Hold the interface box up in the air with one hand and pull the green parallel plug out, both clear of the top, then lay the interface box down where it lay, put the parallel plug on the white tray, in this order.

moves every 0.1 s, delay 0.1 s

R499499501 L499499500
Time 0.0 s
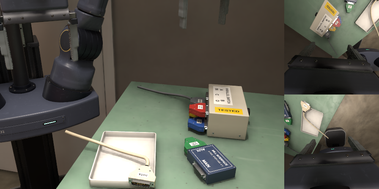C526 R447549388500600500408500461110e376493421 L535546451500600500408500461110e474489500

L499502494
L499507484501500500500
R498500500 L499513472502501500500
L499517462502501501500
L499520455502501501500
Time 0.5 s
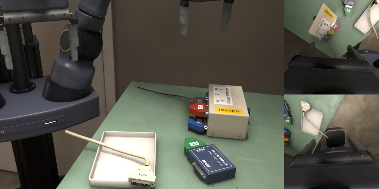C526 R447549388500600500408500461110e376493421 L535550443499600502408500462110e477490496

L499522451503501501500
L500523451
L500523450502500501500
L500523450503501501500
L499523451503501501500
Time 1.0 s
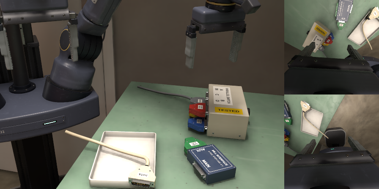C526 R447549388500600500408500461110e376493421 L536562417497600507407500463110e489497477

L499524450502501501500
R499499501 L500524451502501500500
L500528454502501500500
L499533459502501501500
L498539467502501501500
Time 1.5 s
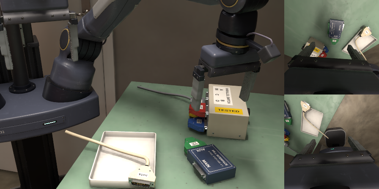C526 R447549388500600500408500461110e376493421 L537576391495599512407500464110e496513452

L497541479502501500500
L497539491502501500500
L497530499
L498518503501500500500
L498507503
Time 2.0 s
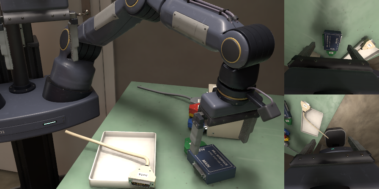C526 R447549388500600500408500461110e376493421 L536595383494599516406500466110e498527440

L499501501
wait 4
L498498501
L497497501
hold
hold
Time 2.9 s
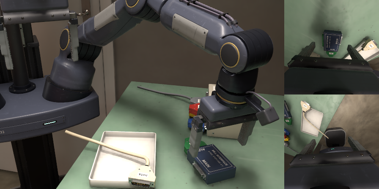C526 R447549388500600500408500461110e376493421 L535596384494598517406500466110e498527440

L499499501
L499501501
L499507502
L498514503
L497521504499501500500
L497524505
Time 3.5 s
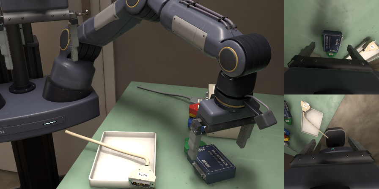C526 R447549388500600500408500461110e376493421 L535599384494598517406500466110e498527441

L498523505
L498519504
L498514503
L498508502
L498503501
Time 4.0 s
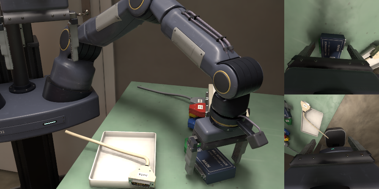C526 R447549388500600500408500461110e376493421 L535610386494599516406500467110e500528441

hold
hold
L499499500500500500460
L499499500500500500460
L499499501500500500460
hold
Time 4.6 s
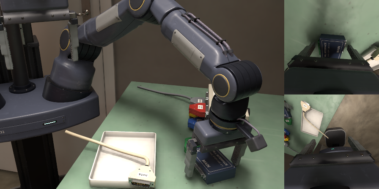C526 R447549388500600500408500461110e376493421 L534611386494599516406500467110e500529441

hold
L499499500500500500460
L499499500500500500460
L499499500500500500490
L499499501500500500490
L499499501500500500490
hold
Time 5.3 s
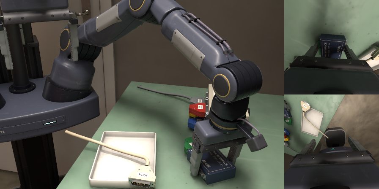C526 R447549388500600500408500461110e376493421 L534611386494599516406500466084e500529441

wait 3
R501504505498497498470 L498487500
R503509510496493496500 L498475500500499500500
R505513516494490494500 L494464501500494499500
R508516519492487493500 L488460502500487499500
R510520521491485492500 L478460502500483500500
